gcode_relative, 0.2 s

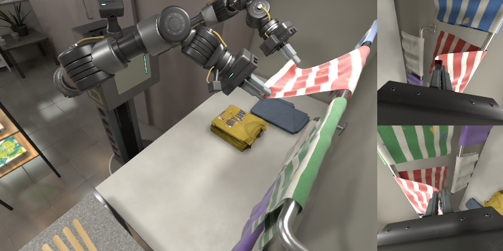R 750 -45 1334, 81 35 -47, -44 -19 -88, 10. L 757 195 1334, 87 -15 -47, 47 -8 88, 2. Base. Camera 852 -518 1649, -41 56 -72, 78 62 4

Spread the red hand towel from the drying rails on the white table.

T1 G91 G1 X-29.1 Y-6.6 Z7.9 A-1.4 B3.4 C0.9 S5.8
T2 G91 G1 X-29.6 Y-6.4 Z8.8 A0.8 B3.5 C-0.4 S0.0
